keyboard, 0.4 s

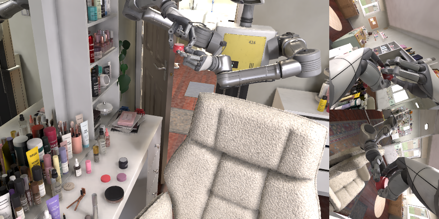R 74 285 1102, -14 81 -57, 97 0 -23, 38, tips 14 23 134, 26 77 135, 7 78 135, -11 46 60. L 78 297 1097, -94 -34 6, 9 -6 99, 24, tips 14 -23 134, 17 -78 135, 7 -49 68, -11 -47 60. Camera 921, 3 45 89, 100 -6 0

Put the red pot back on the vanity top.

R> x15 thumb 1 4 -1 middle 0 -2 0 L> thumb -3 43 16 index -6 -45 19
